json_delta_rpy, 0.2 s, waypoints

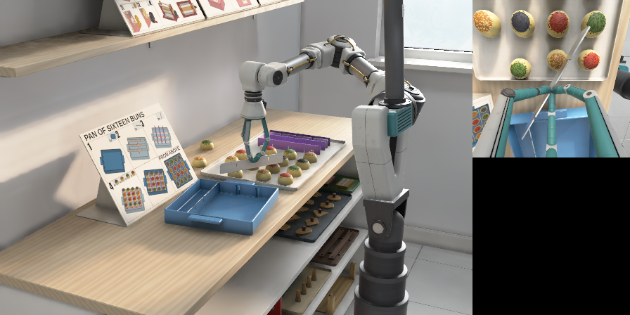R 506 -61 94, -1 2 -100, -93 38 1, 0, tips 0 -7 199, 4 4 199, -5 4 199. Base. Camera -609 1709 821, 53 -79 -33, -83 -55 0

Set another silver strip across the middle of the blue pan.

{"arm": {"position": {"x": -19.3, "y": 119.3, "z": 0.0}, "rotation": {"roll": 0.9, "pitch": -0.2, "yaw": 17.8}, "thumb": {"thumb_x": 0.0, "thumb_y": 10.4, "thumb_z": -3.8}, "index": {"index_x": -11.1, "index_y": -7.8, "index_z": -5.2}, "middle": {"middle_x": 11.2, "middle_y": -7.2, "middle_z": -5.4}}, "base": {"forward": -0.4, "left": -0.1, "turn_left": 0.0}}
